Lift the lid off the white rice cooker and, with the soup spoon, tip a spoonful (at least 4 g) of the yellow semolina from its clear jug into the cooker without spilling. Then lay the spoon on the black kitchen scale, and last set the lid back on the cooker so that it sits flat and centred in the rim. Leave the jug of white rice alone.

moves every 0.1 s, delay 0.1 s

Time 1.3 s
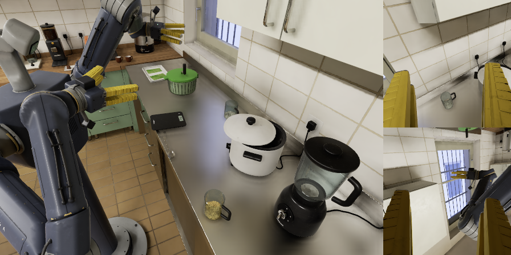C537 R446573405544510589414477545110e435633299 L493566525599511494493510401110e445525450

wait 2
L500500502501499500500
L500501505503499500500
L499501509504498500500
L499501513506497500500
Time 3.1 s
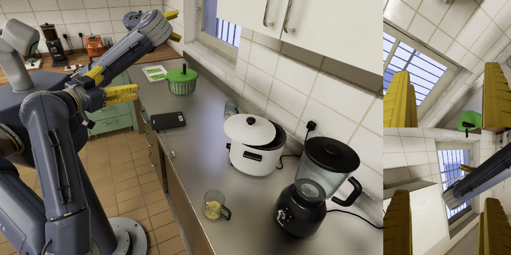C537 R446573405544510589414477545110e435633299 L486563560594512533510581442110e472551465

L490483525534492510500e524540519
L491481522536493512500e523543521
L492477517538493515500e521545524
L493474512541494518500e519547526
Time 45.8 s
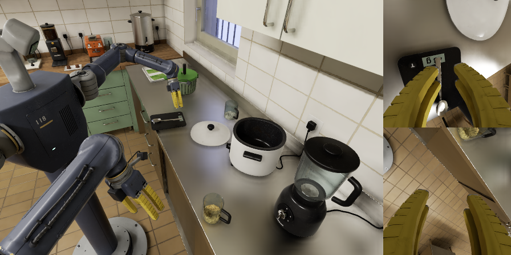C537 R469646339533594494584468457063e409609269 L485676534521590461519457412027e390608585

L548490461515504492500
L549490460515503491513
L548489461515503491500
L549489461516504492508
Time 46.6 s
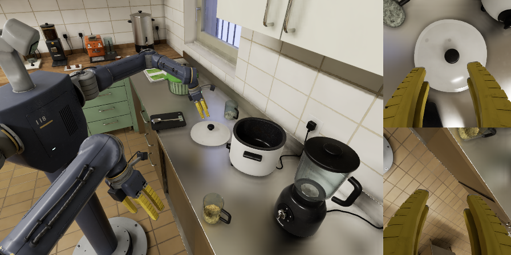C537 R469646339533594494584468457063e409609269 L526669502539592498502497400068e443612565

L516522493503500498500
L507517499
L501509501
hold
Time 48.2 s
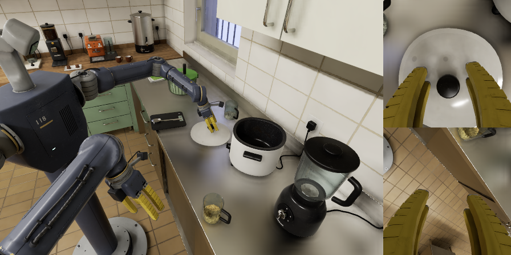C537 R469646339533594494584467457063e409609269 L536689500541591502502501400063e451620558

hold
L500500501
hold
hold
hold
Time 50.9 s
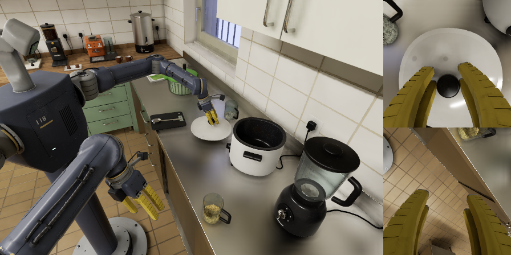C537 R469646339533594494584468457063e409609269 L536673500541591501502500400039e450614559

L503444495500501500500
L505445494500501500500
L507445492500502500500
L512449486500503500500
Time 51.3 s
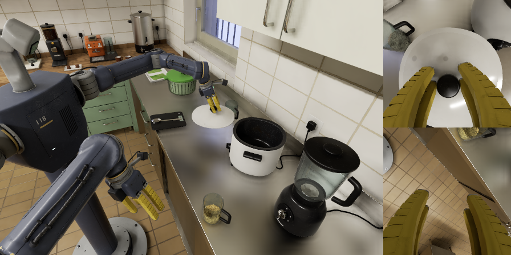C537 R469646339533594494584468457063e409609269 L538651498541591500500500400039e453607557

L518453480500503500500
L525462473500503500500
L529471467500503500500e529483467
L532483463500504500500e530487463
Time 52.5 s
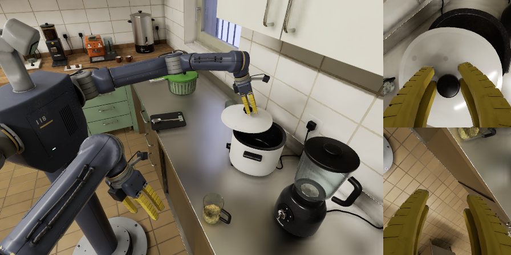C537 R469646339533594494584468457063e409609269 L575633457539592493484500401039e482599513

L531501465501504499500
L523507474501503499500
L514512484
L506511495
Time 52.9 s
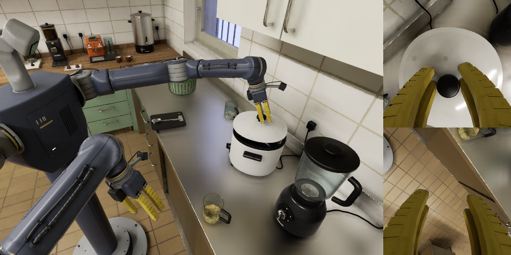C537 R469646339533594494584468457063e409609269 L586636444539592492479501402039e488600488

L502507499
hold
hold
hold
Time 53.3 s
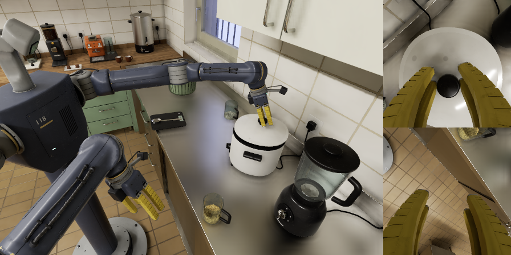C537 R469646339533594494584468457063e409609269 L587638444540591492479501402039e489601488

L499501500500500501500
L499503500500500502500
L498506500501500504500
L498507500501500504500
L500506500
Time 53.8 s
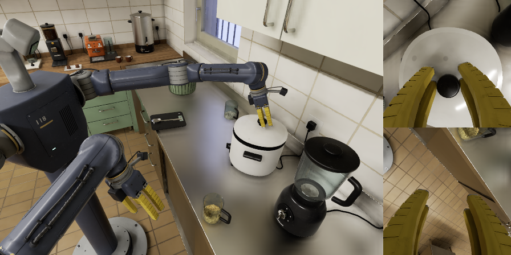C537 R469646339533594494584468457063e409609269 L587640444537592492479500402039e489601486

L502504500
L501503500500500499500e500499503
L499503499500500498500
L499502501500500498500
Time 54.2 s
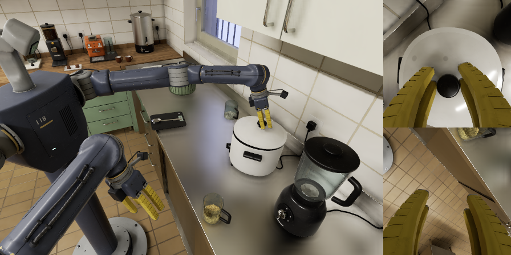C537 R469646339533594494584468457063e409609269 L587643444537593493479501402039e489602486

L499502501
hold
hold
L500499500
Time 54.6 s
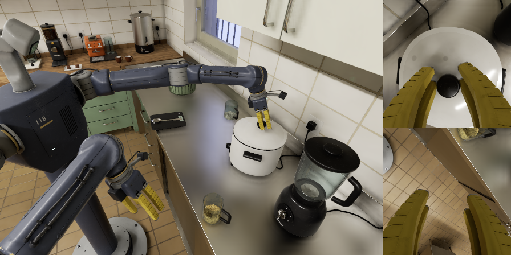C537 R469646339533594494584468457063e409609269 L587643444538592493479501402039e489602487

hold
hold
hold
L500500500500500500527
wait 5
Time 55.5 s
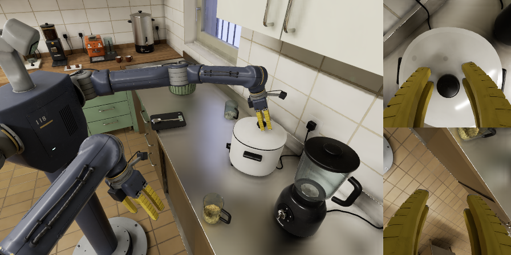C537 R469646339533594494584468457063e409609269 L587643444538592493479501402065e489602487

hold
L498497500
L495492501500500499500
L488481502
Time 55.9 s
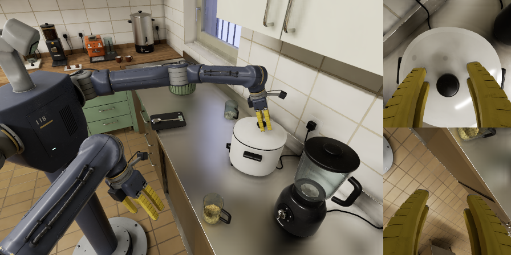C537 R469646339533594494584468457063e409609269 L586642444538592493479501402067e489602487

L480473504
L468472505499499499500
L456478507499498498500
L448485508499497497500e483490553
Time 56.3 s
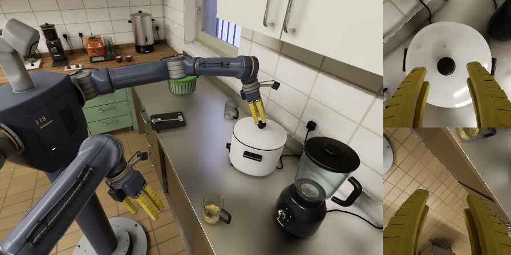C537 R469646339533594494584468457063e409610269 L574632446541591493481501402067e485598504

L446487508499497498500e482488548
L447488507499498498500
L451489507499498498500
L462492505499498499500
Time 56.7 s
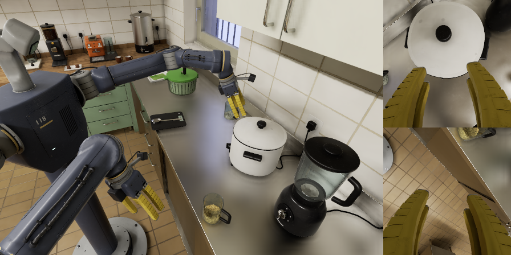C537 R469646339533594494584468457063e409610269 L552626449546588494484501401067e478594522

L474495503
L487498502
hold
hold
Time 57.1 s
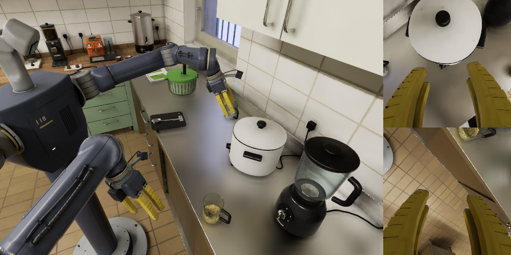C537 R469646339533594494584468457063e409609269 L545625450547588493485500401067e475592526

hold
hold
hold
hold
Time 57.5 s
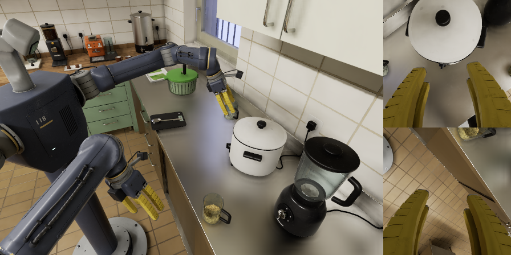C537 R469646339533594494584468457063e409609269 L545625450546588493485500401067e475592526

hold
hold
hold
hold
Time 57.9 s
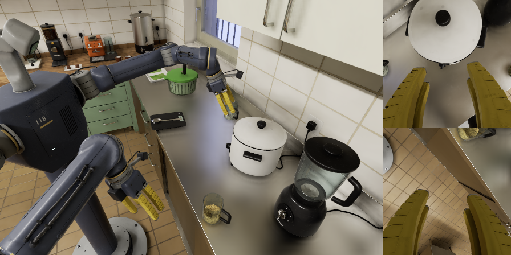C537 R469646339533594494584468457063e409609269 L545625450546589493485500401067e475592526

done
